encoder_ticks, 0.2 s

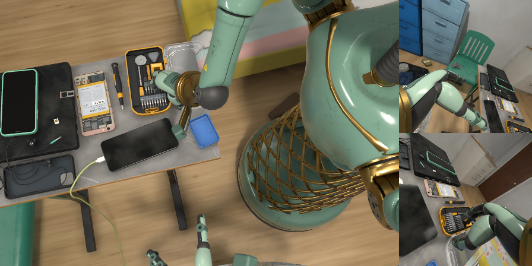R joints 143 -3 35 112 -72 -63 141, 387 -126 81, 3 -3 -100, 53 -85 4, 42, tips 13 14 104, 20 69 105, 5 69 105. L joints 170 21 -14 120 -109 30 150, 425 166 212, 19 -87 -45, -88 -35 32, 81, tips 13 10 103, 18 -89 104, 3 -89 105. Torso joints 418. Camera 398 200 853, -7 -29 -95, -97 22 0
3672,2017,2450,3327,1231,1327,3649,42,13,14,104,20,69,105,5,69,105,3983,2292,1887,3408,804,2393,3757,81,13,10,103,18,-89,104,3,-89,105,418

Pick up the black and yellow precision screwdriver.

3680,2072,2377,3327,1108,1387,3563,23,13,24,104,20,57,105,5,57,105,3982,2295,1887,3409,805,2391,3754,81,13,10,103,18,-89,104,3,-89,105,419
